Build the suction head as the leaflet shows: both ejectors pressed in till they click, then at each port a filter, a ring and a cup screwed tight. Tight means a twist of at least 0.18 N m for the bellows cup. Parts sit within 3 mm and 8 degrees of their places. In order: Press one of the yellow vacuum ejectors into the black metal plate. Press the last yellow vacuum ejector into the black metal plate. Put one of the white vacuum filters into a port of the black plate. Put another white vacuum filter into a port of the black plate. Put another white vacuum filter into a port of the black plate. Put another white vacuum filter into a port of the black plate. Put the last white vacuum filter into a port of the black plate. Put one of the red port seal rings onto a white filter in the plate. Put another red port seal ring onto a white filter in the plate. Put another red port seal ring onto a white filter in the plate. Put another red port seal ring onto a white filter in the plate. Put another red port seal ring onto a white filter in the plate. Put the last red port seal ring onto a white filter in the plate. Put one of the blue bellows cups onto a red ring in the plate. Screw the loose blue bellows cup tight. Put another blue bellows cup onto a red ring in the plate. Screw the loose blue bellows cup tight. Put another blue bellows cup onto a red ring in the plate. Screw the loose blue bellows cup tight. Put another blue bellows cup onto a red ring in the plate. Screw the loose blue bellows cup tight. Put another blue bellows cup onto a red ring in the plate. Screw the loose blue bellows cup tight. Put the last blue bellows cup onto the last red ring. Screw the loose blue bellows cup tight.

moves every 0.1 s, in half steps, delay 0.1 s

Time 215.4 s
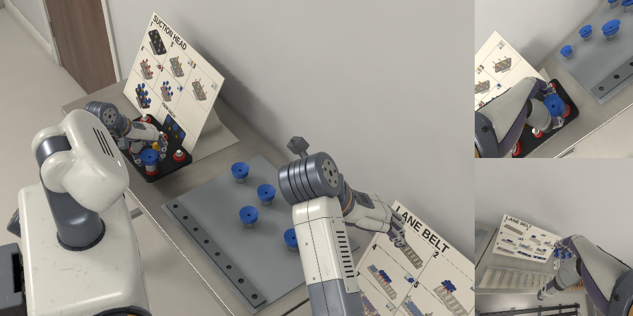C545 R543733433500600500596500529096t515488623i521606624m504606625r487607622l472604602e528728355 L425837588500600500412500453040t515481624i524426625m507425626r491459558l479459552e368810509

L500498500500492500500t500501500i500499500m500499500r500500501
L500498500500456500500t500503500i500497500m500497500e521524471
L500498500500416500500t500504500i500496500m500496500
L500498500500394500500
L502498500500388500500e590556457
L502500500502388502500r500500502l500500502
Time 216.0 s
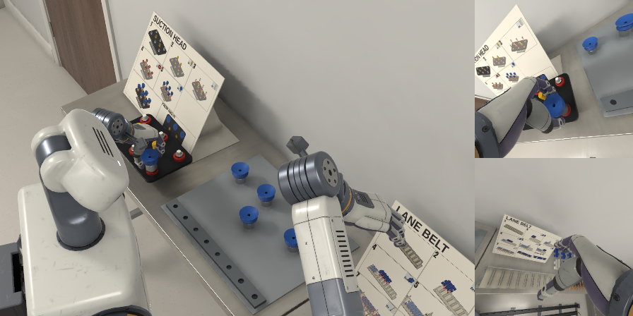C545 R543733433500600500596500529096t515488623i521606624m504606625r487607622l472604602e528728355 L425836588500600499445499417048t515485624i524422625m507421626r491459559l479460553e375817501

L502500502500388502500r500502503l500502503
L502500502500386502500r500502503
L502500500500388502500r500501503l500501503
L502500500500388502500e620510530
L502500500500394502500t500495500i500505500m500506500r499499504l500499503
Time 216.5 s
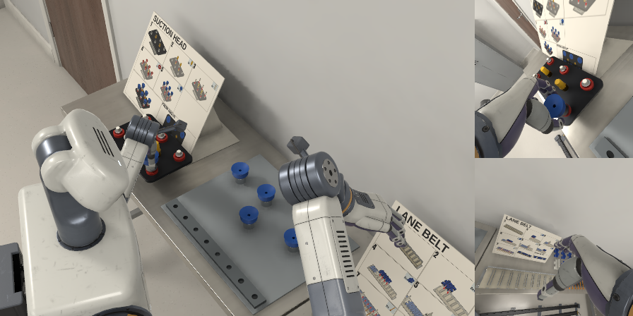C545 R543733433500600500596500529096t515488623i521606624m504606625r487607622l472604602e528728355 L425836588501600500539500408050t515486624i524421625m507421626r491461562l479462557e404827498

L502498500500432502500
Lt500495500i500505500m500506500
L498500500t500496500i499500500m500501499
Li499502500m499504499
Lt501487498i499506499m499507498r500499498l501500498
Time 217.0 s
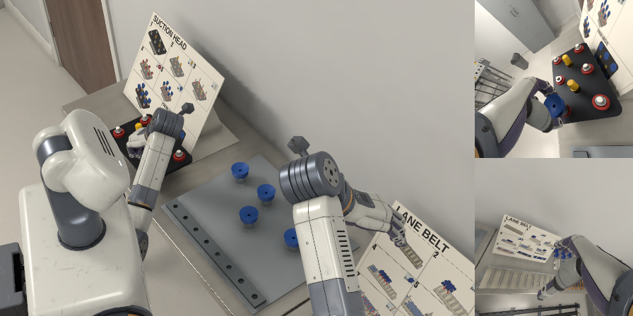C545 R543733433500600500596500529096t515488623i521606624m504606625r487607622l472604602e528728355 L425836588500600501579500438043t515482625i524425625m507424626r490460566l478461560e419827503

Lt501479495i499510498m499510497r500500497
Lt501478495i499511498m500510497l501500497
L500500500498524500500t501478495i499512498m500511497r500500497
L500500500498568500500r500500497l501500497e429504478
L498500500500604500500
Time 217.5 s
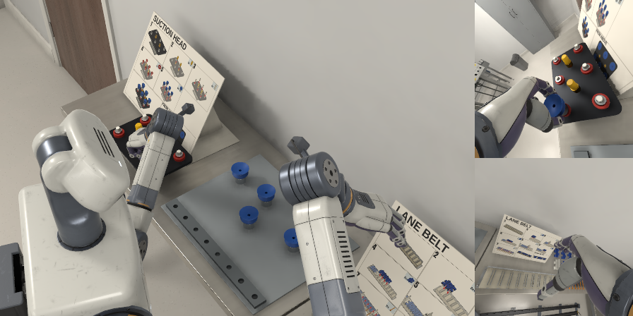C545 R543733433500600500596500529096t515488623i521606624m504606625r487607622l472604602e528728355 L425836588500600500575500434039t515480624i523426625m506426625r490460563l479461557e418827503

L498500500500616500500r500500497l500500498
L500500500500616498500l500500498e373478482
L500500500500618498500
L500500500500618498500r500499498l500499498
L500500498500616498500
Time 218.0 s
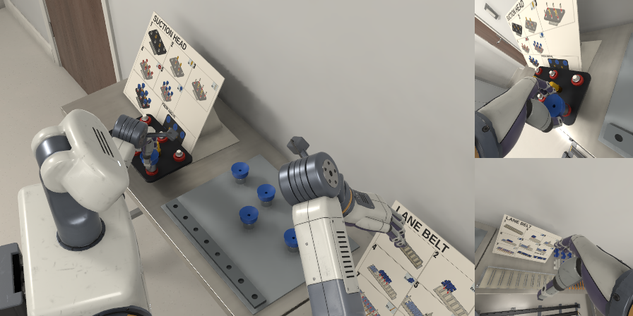C545 R543733433500600500596500529096t515488623i521606624m504606625r487607622l472604602e528728355 L425836588499600499478499403039t515480624i524426625m506426625r490460559l479461553e382821499

L500500498500616498500e406440545
L500500500500614498500r500499498l500499499
L500500500500592498500t501489498i499506499m500506499r500500499
L500500500500546498500t501500500i501500500m500501500r500500501l500500501
L500500498498488498500t500502500i500498500m500498500l500501501
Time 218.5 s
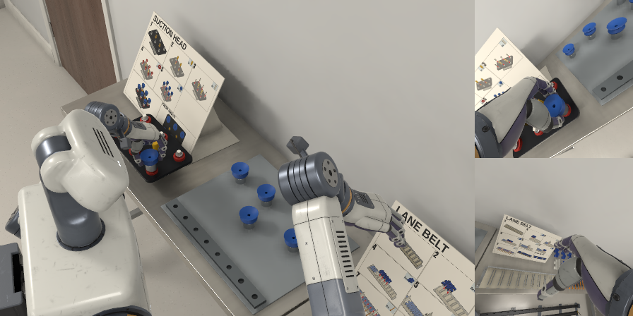C545 R543733433500600500596500529096t515488623i521606624m504606625r487607622l472604602e528728355 L425836588499600501411500454039t515480624i524426625m506426625r490459557l478459552e366809510

L500500498498434500500t500504500i500496500m500496500r500500501e528536457
L500500498500400500500i499496500m500496500
L502500500502386500500t500503500
L502500500500382500500i500499500e596560459
L502500502500382500500r500500502l501500502
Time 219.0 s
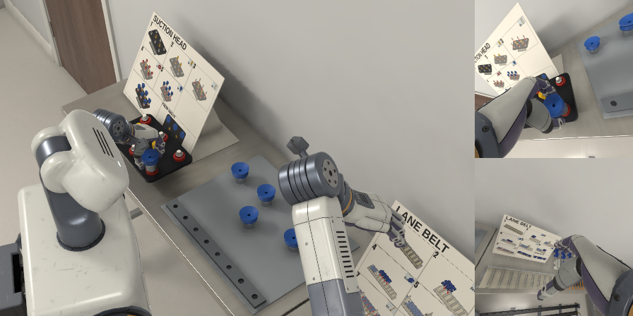C545 R543733432500600500596500529096t515488623i521606624m504606625r487607622l472604602e528728355 L425837588500600500448500415048t515485624i523421625m506421626r490459558l478460553e374817501

L500500502500382502500r500502503l501501504
L500498502500382502500r500500506l500501503
L502498502500382502500m501500500r500500504
L502498500500382502500r500499503l500500502
L502500500500408504500t500495500i500505500m500505500r500500503l501500504e592496535
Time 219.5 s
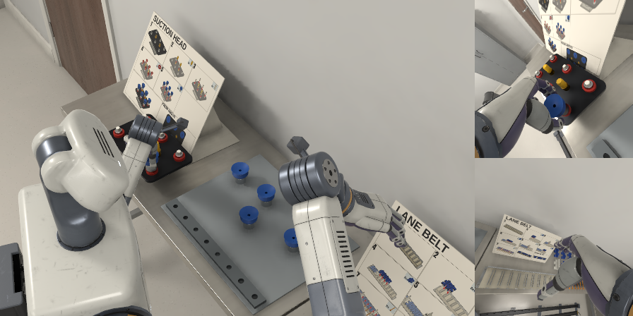C545 R543733432500600500596500529096t515488623i521606624m504606625r487607622l472604602e528728355 L425836588501600500556499417049t515486624i524421625m506421626r490460564l478461556e412827501

L502500500498452504500
L498500502498512502500t500495500i500505500m500505500
L498500500500568500500t500495500i500499500m500500499
L498500498500604500500t501493499i500504500m500504499r500500499l500500499e392500465
L498500498500616500500t501484497i499507499m500507498r500500497l500500497
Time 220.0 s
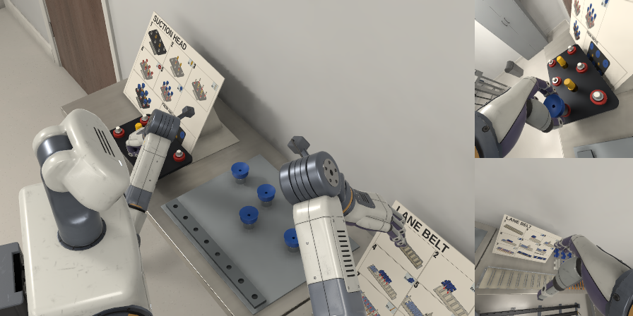C545 R543733433500600500596500529096t515488623i521606624m504606625r487607622l472604602e528728355 L425837588500600500564500423043t515482625i524425626m506425626r490460566l479461560e412827502

L500500500500618500500t501479495i499512498m500511497
L500498502500620498500r500500497l501500497
L500498500500618498500t500479495i499513497m500512497r500500497l501499497
L500498500500618498500t501479495
L500498500500616498500r500500497l500500498
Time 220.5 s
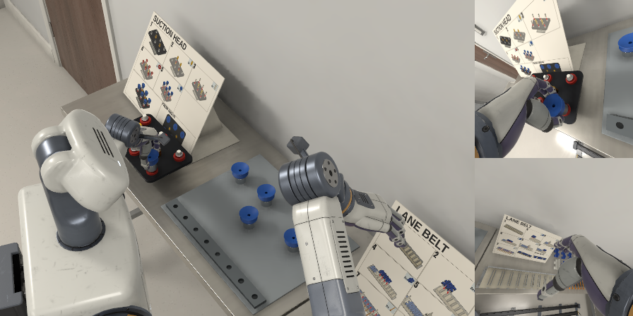C545 R543733433500600500596500529096t515488623i521606624m504606625r487607622l472604602e528728355 L425837588499600499458499409039t515480624i524425625m506426625r491460562l479460555e375817501

L500498500500616496500r500500497l500500498
L500496500500590496500t501489498i499506499m500506499r500500499l500500499
L500496500502548496500t501500500i500500501m500501500r500500501l500500501
L502498498502488498500t500502500i500498500m500498500
L502498498500434500500t499504500i500496500m500496500e528538455
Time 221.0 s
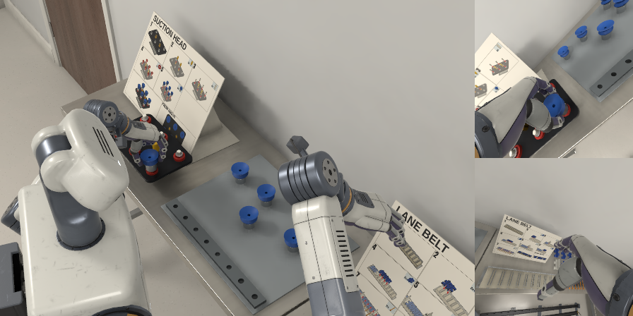C545 R543733433500600500596500529096t515488623i521606624m504606625r487607622l472604602e528728355 L425837588500600500409500458042t515481625i524424626m506425626r491460560l479460554e365807510

L500498498500398500500m500496500r500500501
L500500500500384500500
L502500502500382500500t500502500e594562459
L502500502500382500500r500500502l500500502
L502500502500382502500t501501500l500500503
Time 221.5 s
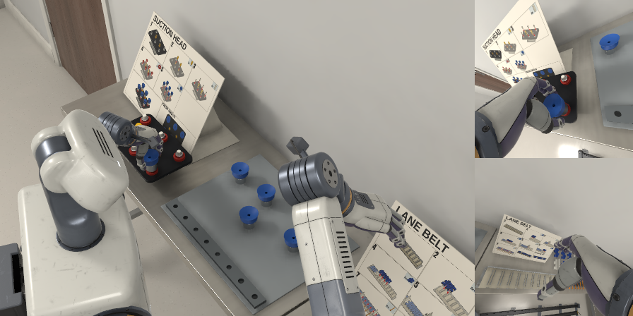C545 R543733432500600500596500529096t515488623i521606624m504606625r487607622l472604602e528728355 L425837588500600499467500406049t514485624i524421625m506421626r491460561l479460555e378819500

L500500500500382502500
L500498500500384502500r499500502
L500500500500382502500i499500500l500500502
L502498502500408502500t500495500i499505500m500505500r499499503e594498537
L502500500500454504500
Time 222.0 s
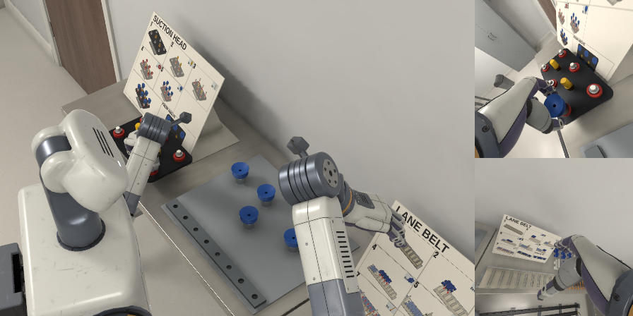C545 R543733432500600500596500529096t515488623i521606624m504606625r487607622l472604602e528728355 L425837588501600500571499429049t515486624i524421625m506421626r490460564l479460559e415827503

L498500500498510502500t500495500i500505500m500505500
L498500500498568502500t500496500i500501500m500500499
L498500498500604500500t500493499i500504499m500504499r500500499e392498467
L498500498500614500500t500485497i499507499m500507498r500500497l501500498
L498500500500618500500t501479495i499511498m500512497
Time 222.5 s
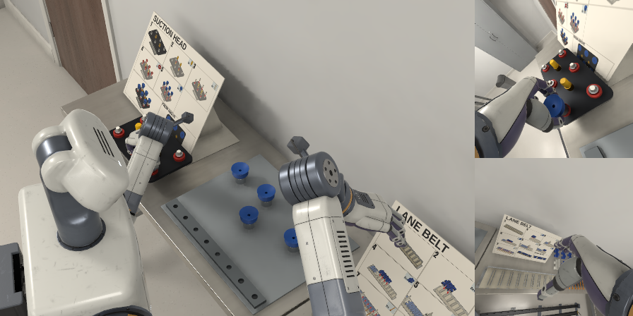C545 R543733433500600500596500529096t515488623i521606624m504606625r487607622l472604602e528728355 L425837588500600500548500412042t516482625i524425626m506424625r490460566l478460560e404827500

L498500500500618498500t500480495m500511497r500500497l501500497
L498498500500618498500t500479495i499512498m500512497r500500497
L500498500500616498500l501500498
L500498500500618498500r500500497l500500498
L498498500500616496500
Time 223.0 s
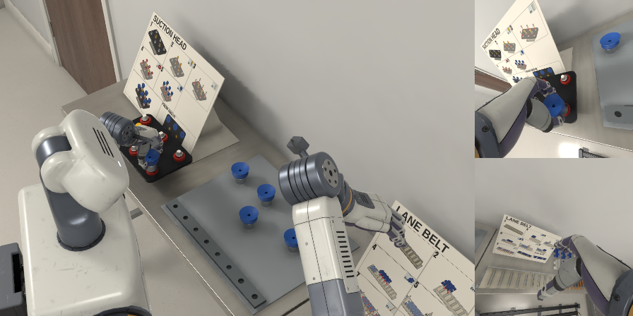C545 R543733433500600500596500529096t515488623i521606624m504606625r487607622l472604602e528728355 L425837588498600499441499420039t516480624i524426625m506425625r490460562l479460556e369813505

L500498500500590496500t500489498i499506499m500506499r500500499
L500498500502546498500t501500500i500501500m500501500r500500501l500500501
L500498500500488498500t500502500i500498500m500498500
L500498500500434500500t500504500i500495500m500496500e524534457
L500500500500400500500m500496500
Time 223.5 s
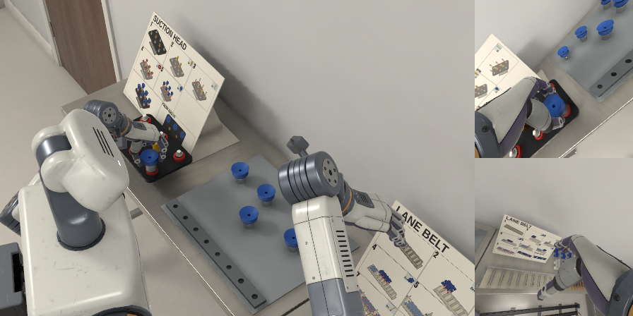C545 R543733433500600500596500529096t515488623i521606624m504606625r487607622l472604602e528728355 L425837588500600500411500454043t516482624i524425626m506424626r490460561l478460555e364807510

L502500500502386500500e573566444
L502500500502384500500m500499500r500500502l501500501
L502500502500380500500l501501502
L502498502500382500500r500500502l501501503e612544498
L502498500500382502500t499501500r500500502l500500502e611530516
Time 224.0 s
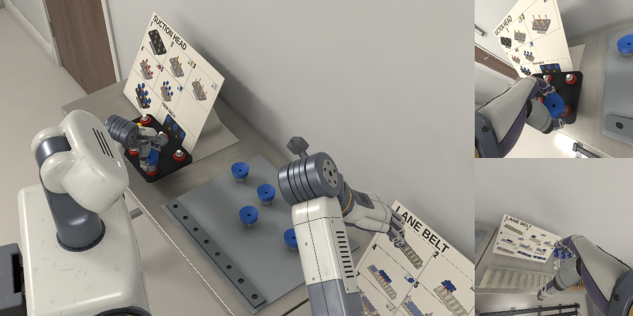C545 R543733432500600500596500529096t515488623i521606624m504606625r487607622l472604602e528728355 L425837588500600500487500401049t516485624i524421625m506421626r490460563l479460557e383822499

L500500500500382502500r500500502l500500502
L500500502500382502500r500500502
L502500500498410502500t500495500i500505500m500505500e594502537
L504498500498452502500
Li500505500m500506500
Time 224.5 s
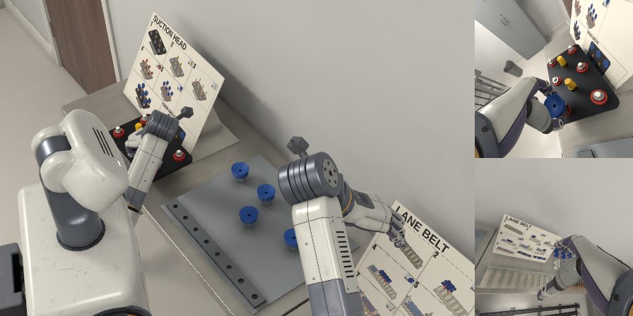C545 R543734433500600500596500529096t515488623i521606624m504606625r487607622l472604602e528728355 L425837588501600500577499437046t515484624i524423626m506423626r490460566l479461559e412826505

Lt500496500i500500499m500501500
Li500502500m500503499
Lt501488498i499506499m500506498r500499498l500500498
L500500500t501480496i499511499m500510497r500500497l501500497
L500500500500508500500t501479495i499511498m500511497
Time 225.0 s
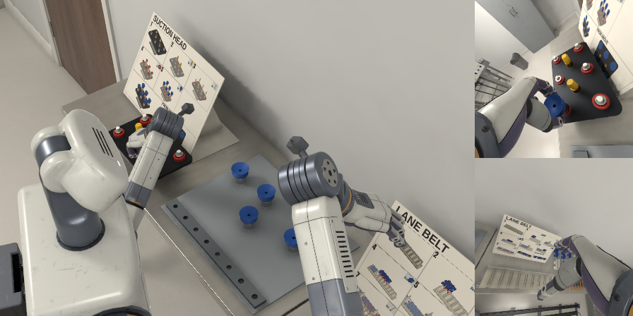C545 R543733433500600500596500529096t515488623i521606624m504606625r487607622l472604602e528728355 L425837588500600500579500438041t515481625i524424625m506425626r490460565l479461559e412826506

L498500500500546500500t501478495i499512498m500512497r500500497l501499497
L498500500500588500500i499512498r500500497
L498500500500612500500l500500498e378488466
L500500500500616500500r500500497l500500498
L500500500500618498500
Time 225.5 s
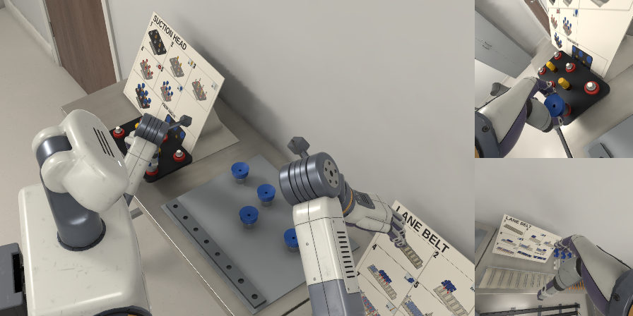C545 R543733432500600500596500529096t515488623i521606624m504606625r487607622l472604602e528728355 L425837588499600499529500404039t515480624i524426625m506426625r490460561l479460555e391824500

L500500500500618498500r500499497l500499498
L500500498500616498500
L500500498500616498500
L500500498500616498500r500499499l500499498
L500500500500608498500t501484497i499509499m500508498l500499499
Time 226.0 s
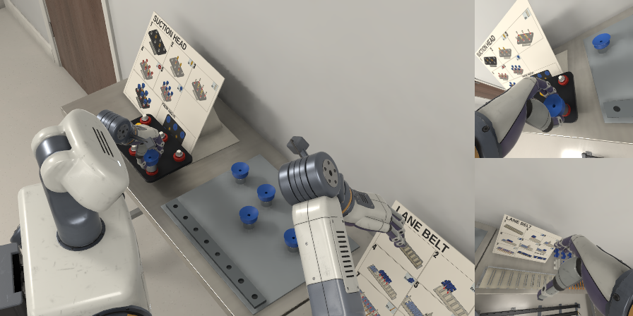C545 R543733433500600500596500529096t515488623i521606624m504606625r487607622l472604602e528728355 L425837588499600500432499426039t515480624i524426625m506426626r490459558l479459552e364808507

L500500500500568496500t501494499i500503499m500503499l501500500
L500500500500520498500t500501500i500499500m500499500r500501501l500501501
L500500498500460500500t500503500i500497500m500497500e513524471
L500500498500414500500t500505500i500495500m500495500
L500500498500388500500e557566441
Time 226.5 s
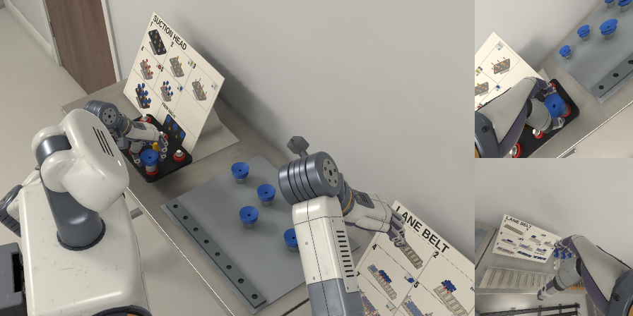C545 R543733433500600500596500529096t515488623i521606624m504606625r487607622l472604602e528728355 L425837588499600500414500449043t515482625i525424626m506424626r491459558l478460552e361804510

L502500500500384500500
L502500502500382500500t500501500r500500502l501500502
L502500502502382500500i499500500r500500504l500500502
L502498502502384502500r500501504l501501505
L502498502500382502500t500499500r500502503l500500503
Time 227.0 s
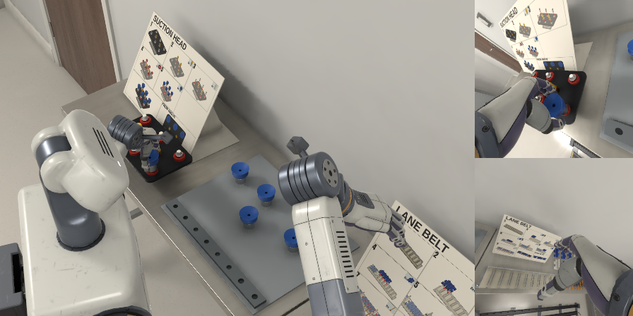C545 R543733433500600500596500529096t515488623i521606624m504606625r487607622l472604602e528728355 L425837588501600500497500400051t515486624i524420625m506420626r491460560l479460554e382821500

L500498502498380502500r500500502l500500503
L500500500498390502500t500495500i500505500m500506500r499499504l500500503e614508540
L502500500500430502500t500495500
L500500500500480502500t500495500i500505500m500506500
L498500500498542502500t500496500i500505500m500501500r500500501
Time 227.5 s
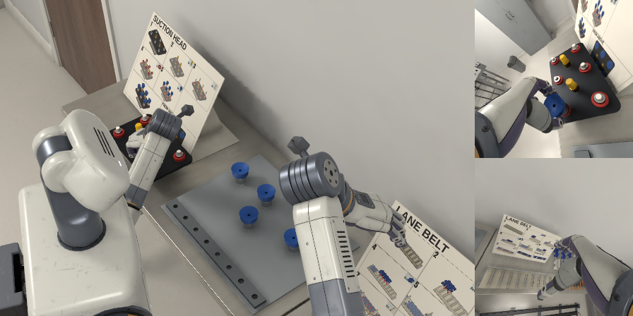C545 R543733433500600500596500529096t515488623i521606624m504606625r487607622l472604602e528728355 L426837588501600500578500437044t515483625i524424625m506424626r490460565l478460559e410826506

L498500500498588502500t501493499i500503500m500504499r500500499
L498500498500612500500t501485497i499507499m500508497r500500497l500500498e378486466
L500500498500618500500t501478495i499510498m500511496l501500497
L500500500500618498500r500500497
L500500500500616498500t500479495i499513498m500512497r500500497l501499498
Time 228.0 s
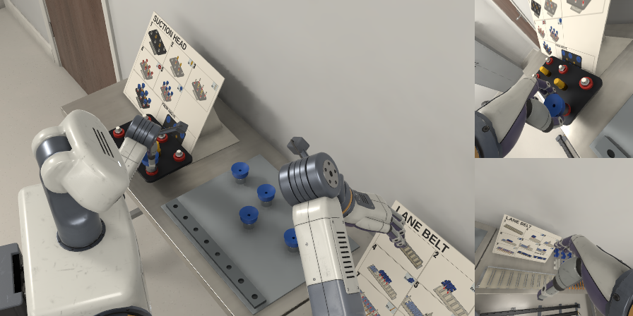C545 R543733433500600500596500529096t515488623i521606624m504606625r487607622l472604602e528728355 L425837588499600499508499400040t516480624i524425626m506426625r490460563l479460557e383821500

L500500500500618498500l501500498
L500500500500620498500r500500497l500500498
L500498500500618498500l500500498
L500498500500606496500t501484497i499509498m500509498
L500498500500568496500t501494499i500503499m500503499r500500501l501500500
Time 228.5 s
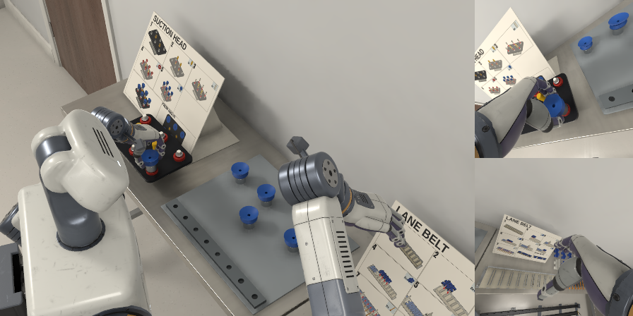C545 R543733433500600500596500529096t515488623i521606624m504606625r487607622l472604602e528728355 L425837588498600500425499434039t515480624i524426626m506426625r490460560l479460555e362806508

L500498500500520498500t500501500i500499500m500499500l501500501
L502498498500460500500t500503500i500497500m500497500e513524471
L502500498500412500500t500504500i500495500m500495500l500500501
L500500498500388500500i500496500e553566439
L500498500502382500500
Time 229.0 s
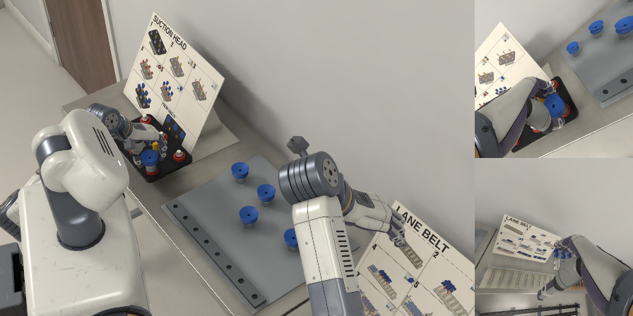C545 R543733433500600500596500529096t515488623i521606624m504606625r487607622l472604602e528728355 L425837588500600499432499427047t515484624i524422626m506422626r490460561l479460555e365809505

L502500502502382500500m500500499r500500502l500500502
L502500504500384502500m500501500l500501502
L502500502500382502500r500500502l501501503
L500498502500382502500i500501500r500500502
L500498500500382502500r500500502l500500502
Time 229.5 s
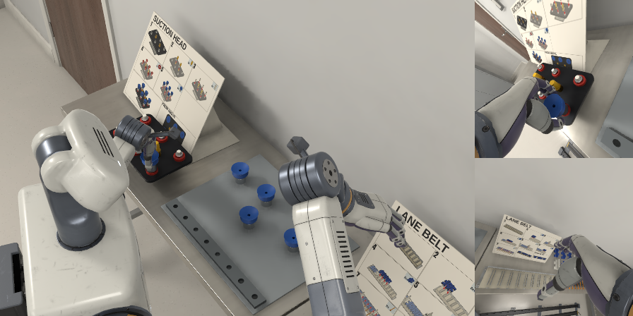C545 R543733433500600500596500529096t515488623i521606624m504606625r487607622l472604602e528728355 L425837588501600500528500404050t515485624i524420626m506421625r490460563l479461558e393824502

L500498500500390502500t500495500i499505500m500505500r500499503
L502500500500428502500i499505500l500500501e587506524
L502500500500480502500t500495500i500506500m500505500
L498500500498540502500t500499500i500505500m500501500
L498500498498588502500t501493499i500504499m500505499r500500499l500500499
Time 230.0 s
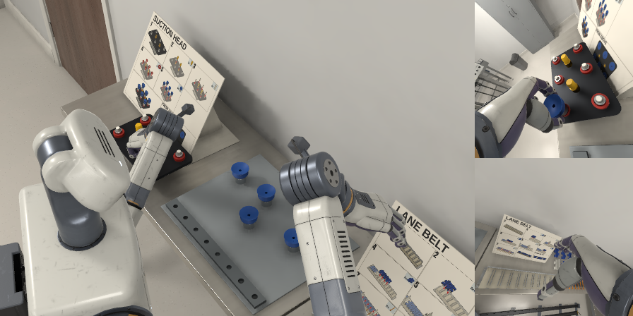C545 R543734433500600500596500529096t515488623i521606624m504606625r487607622l472604602e528728355 L426837588501600500578500437043t515482624i524425626m506424626r490459566l479461560e410826506

L498500498500612500500t501485497i499507498m500508497r500500497l500500497e380484466
L500500498500618500500t501478495i499510498m500511497l501500497
L500500500500618498500i499510498r500500497
L500500500500618498500t500479495i499512498m500512497r500500497l501499497
L500500500500618498500
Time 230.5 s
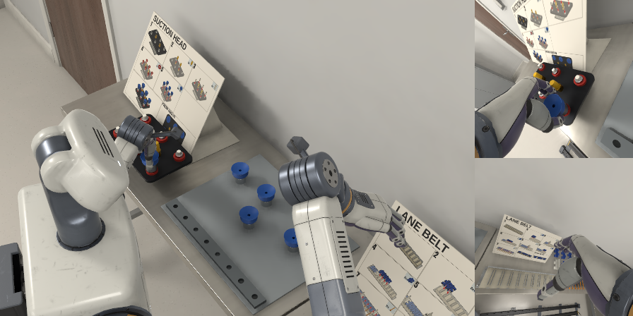C545 R543733433500600500596500529096t515488623i521606624m504606625r487607622l472604602e528728355 L425837588499600499498499400040t516480624i524426625m506425625r490460563l479461557e383821500

L500500500500618498500r500500497
L498500500500618498500r500500497l500500498
L498498500500606496500t501484497i499508499m499509498r500500498e449436559
L500498500500568496500t500495499i500503499m500503499r500500501l501500500
L500498500500520498500t500501500i500499500m500499500l500500501
